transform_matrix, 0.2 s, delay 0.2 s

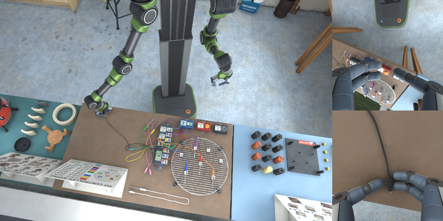R 329 -628 850, 4 -16 -99, 25 -95 17, 20, tips 0 -18 127, 12 19 130, -12 19 130. L 336 226 1102, 12 -30 -95, 10 95 -29, 22, tips 0 20 130, 12 -19 131, -12 -19 130. Base. Camera 1054 -226 2389, -41 5 -91, 13 99 0
right matrix: 0.967 0.250 0.041 0.329 0.253 -0.954 -0.163 -0.628 -0.002 0.168 -0.986 0.850; gripper: 0.020; thumb: 0.000 -0.018 0.127; index: 0.012 0.019 0.130; middle: -0.012 0.019 0.130
left matrix: -0.987 0.101 0.121 0.336 0.061 0.952 -0.299 0.226 -0.146 -0.288 -0.946 1.102; gripper: 0.022; thumb: 0.000 0.020 0.130; index: 0.012 -0.019 0.131; middle: -0.012 -0.019 0.130
base: 0.000 0.000 0.000

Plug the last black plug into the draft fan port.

right matrix: 0.968 0.250 0.041 0.328 0.253 -0.953 -0.164 -0.627 -0.002 0.169 -0.986 0.843; gripper: 0.014; thumb: 0.000 -0.016 0.130; index: 0.012 0.014 0.130; middle: -0.012 0.014 0.130
left matrix: -0.988 0.101 0.120 0.336 0.061 0.952 -0.299 0.225 -0.144 -0.288 -0.947 1.103; gripper: 0.023; index: 0.012 -0.019 0.130; middle: -0.012 -0.020 0.131
